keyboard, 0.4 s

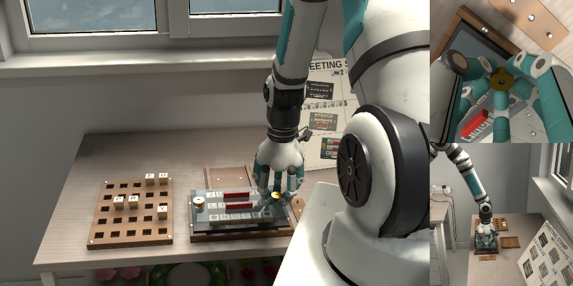R 137 555 766, 0 100 0, -18 0 -98, 27, tips 0 -21 147, 19 -6 147, 12 18 147, -12 17 147, -19 -6 147. Base. Camera 1350, 0 48 88, 100 1 0

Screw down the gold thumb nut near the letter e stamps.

> a1 f1 e25 x21 thumb 0 7 -4 index -12 3 -7 middle -6 -9 -6 ring 6 -8 -6 little 10 4 -6
